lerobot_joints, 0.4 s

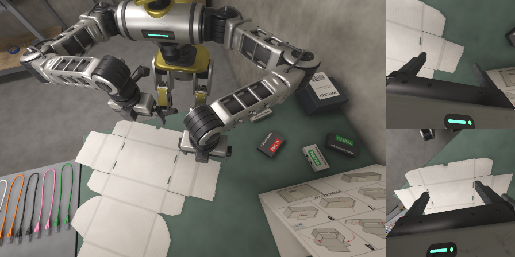R joints 102 11 -79 89 -79 103 -99, 403 15 161, 0 0 -100, 0 100 0, 110. L joints 103 45 -89 91 -81 100 -133, 477 223 131, 0 0 -100, 0 100 0, 110. Torso joints 354. Base. Camera 612 254 641, -38 -15 -91, -19 98 -8
{"right_j1.pos": 101.6, "right_j2.pos": 10.7, "right_j3.pos": -79.1, "right_j4.pos": 89.1, "right_j5.pos": -78.6, "right_j6.pos": 103.0, "right_j7.pos": -99.1, "right_grip.pos": 100, "left_j1.pos": 102.9, "left_j2.pos": 44.7, "left_j3.pos": -89.2, "left_j4.pos": 91.1, "left_j5.pos": -80.6, "left_j6.pos": 99.6, "left_j7.pos": -132.6, "left_grip.pos": 100, "t1.pos": 353.7, "forward.pos": 0.0, "left.pos": 0.0, "turn_left.pos": 0.0}

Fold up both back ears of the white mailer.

{"right_j1.pos": 101.0, "right_j2.pos": 16.7, "right_j3.pos": -83.7, "right_j4.pos": 86.8, "right_j5.pos": -80.6, "right_j6.pos": 98.8, "right_j7.pos": -107.7, "right_grip.pos": 85, "left_j1.pos": 100.6, "left_j2.pos": 38.7, "left_j3.pos": -89.9, "left_j4.pos": 82.6, "left_j5.pos": -82.5, "left_j6.pos": 96.6, "left_j7.pos": -136.4, "left_grip.pos": 85, "t1.pos": 355.3, "forward.pos": 0.0, "left.pos": 0.0, "turn_left.pos": 0.0}
